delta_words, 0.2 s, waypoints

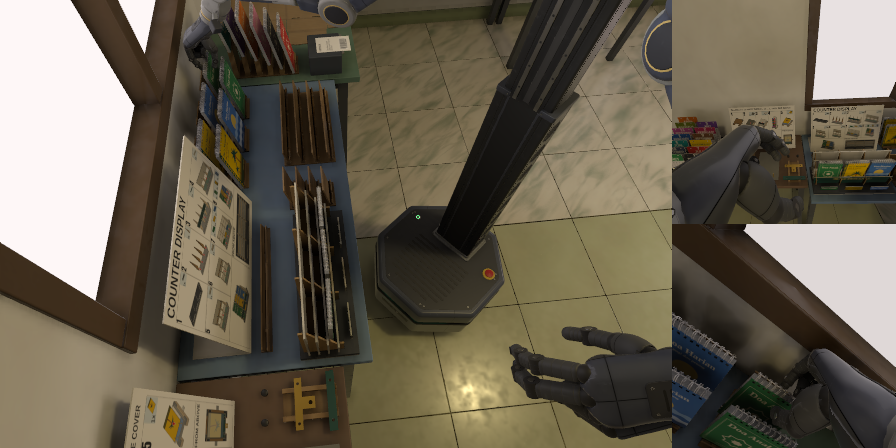R -381 788 971, 6 100 0, -99 6 -10, 11, tips 14 29 124, 15 65 126, 6 43 74, -10 40 66, -22 39 59. L 230 464 102, -29 83 48, 91 9 40, 57, tips 15 -11 124, 24 -82 125, 6 -83 125, -10 -40 66, -22 -39 60. Base. Camera 1750, -1 87 49, 100 1 0

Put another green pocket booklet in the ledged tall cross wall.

R up 1 close 1t500499500i500500500m500500500r500500500l500500500 L right 0 tipaway 0 open 1t500500500m500500500l500500500 B500500500
